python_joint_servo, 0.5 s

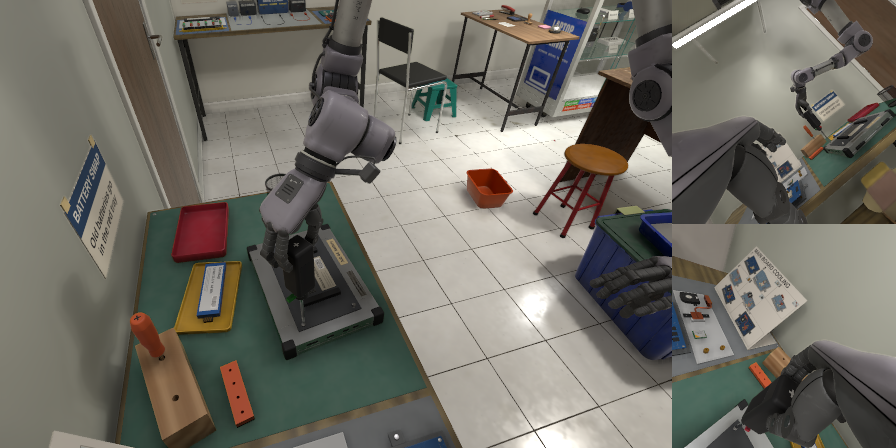R joints -10 14 114 -17 -82 55, 395 -409 244, 0 -1 -100, 63 -78 1, 35, tips 15 21 124, 23 71 125, 5 72 125, -12 43 56, -28 40 51. L joints 33 8 42 85 -93 -105, 508 105 191, 0 -68 -73, 0 73 -68, 96, tips 15 12 123, 26 -105 124, 5 -106 125, -16 -106 122, -40 -102 103. Torso joints 679. Base. Camera 827 -394 688, -75 9 -66, 12 99 0
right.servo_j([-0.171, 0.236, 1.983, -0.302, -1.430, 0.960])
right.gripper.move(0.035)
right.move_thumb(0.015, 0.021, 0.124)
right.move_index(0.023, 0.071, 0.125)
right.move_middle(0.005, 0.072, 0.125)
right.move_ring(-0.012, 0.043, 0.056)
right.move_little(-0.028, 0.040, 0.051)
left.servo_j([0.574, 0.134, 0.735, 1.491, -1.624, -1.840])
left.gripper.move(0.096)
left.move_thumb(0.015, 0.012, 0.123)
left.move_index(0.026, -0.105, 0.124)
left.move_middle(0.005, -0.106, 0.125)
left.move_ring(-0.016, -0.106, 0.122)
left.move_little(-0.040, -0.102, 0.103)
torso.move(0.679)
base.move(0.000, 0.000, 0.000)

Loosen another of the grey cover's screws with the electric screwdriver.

right.servo_j([-0.189, 0.215, 1.959, -0.325, -1.389, 0.969])
right.gripper.move(0.021)
right.move_thumb(0.020, 0.063, 0.107)
right.move_index(0.021, 0.050, 0.119)
right.move_middle(0.005, 0.051, 0.117)
left.servo_j([0.572, 0.136, 0.738, 1.491, -1.625, -1.838])
